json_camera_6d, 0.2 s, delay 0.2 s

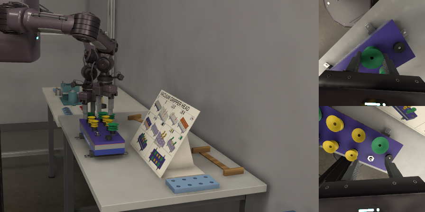R -240 22 1788, -4 97 23, 77 18 -61, 62. L -339 45 1968, -4 97 23, 41 -20 89, 50. Base. Camera 640, 4 -97 -23
{"right": {"position": [-0.240, 0.022, 1.788], "rotation": [0.635, -0.152, 0.758, 0.772, 0.178, -0.611], "gripper": 0.062}, "left": {"position": [-0.339, 0.045, 1.968], "rotation": [-0.910, -0.134, 0.393, 0.413, -0.196, 0.889], "gripper": 0.050}, "base": [0.000, 0.000, 0.000]}

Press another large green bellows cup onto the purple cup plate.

{"right": {"position": [-0.240, 0.021, 1.788], "rotation": [0.635, -0.153, 0.758, 0.772, 0.178, -0.611], "gripper": 0.062}, "left": {"position": [-0.339, 0.043, 1.967], "rotation": [-0.909, -0.140, 0.392, 0.414, -0.196, 0.889], "gripper": 0.061}, "base": [0.000, 0.000, 0.000]}
